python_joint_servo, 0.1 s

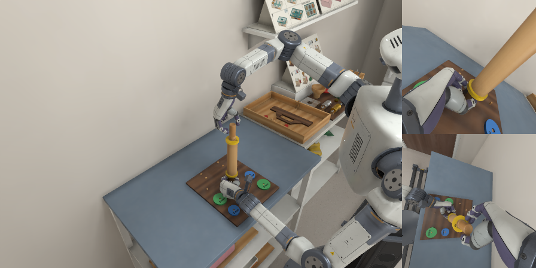R joints 116 36 -109 94 105 -77 33, 533 -146 361, -41 -17 -90, 83 34 -45, 36, tips 15 21 124, 24 73 125, 7 72 125, -10 40 66, -21 39 60. L joints 26 13 -57 78 54 -12 49, 532 -138 67, -6 -92 -38, -100 7 0, 11, tips 15 -27 124, 15 -61 125, 7 -45 63, -10 -42 56, -22 -41 51. Torso joints 857. Base. Camera 480 733 1009, 16 -77 -61, -99 -16 -5
right.servo_j([2.024, 0.630, -1.894, 1.648, 1.825, -1.349, 0.569])
right.gripper.move(0.036)
right.move_thumb(0.015, 0.021, 0.124)
right.move_index(0.024, 0.073, 0.125)
right.move_middle(0.007, 0.072, 0.125)
right.move_ring(-0.010, 0.040, 0.066)
right.move_little(-0.021, 0.039, 0.060)
left.servo_j([0.448, 0.229, -0.988, 1.367, 0.948, -0.215, 0.860])
left.gripper.move(0.011)
left.move_thumb(0.015, -0.027, 0.124)
left.move_index(0.015, -0.061, 0.125)
left.move_middle(0.007, -0.045, 0.063)
left.move_ring(-0.010, -0.042, 0.056)
left.move_little(-0.022, -0.041, 0.051)
torso.move(0.857)
base.move(0.000, 0.000, 0.000)

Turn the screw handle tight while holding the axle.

right.servo_j([1.958, 0.631, -1.808, 1.617, 1.878, -1.364, 0.018])
right.move_index(0.024, 0.072, 0.125)
right.move_ring(-0.010, 0.041, 0.065)
right.move_little(-0.021, 0.039, 0.059)
left.servo_j([0.448, 0.228, -0.986, 1.367, 0.946, -0.217, 0.860])
left.gripper.move(0.000)
left.move_thumb(0.020, -0.064, 0.108)
left.move_index(0.023, -0.028, 0.108)
left.move_ring(-0.010, -0.043, 0.056)
left.move_little(-0.021, -0.041, 0.051)
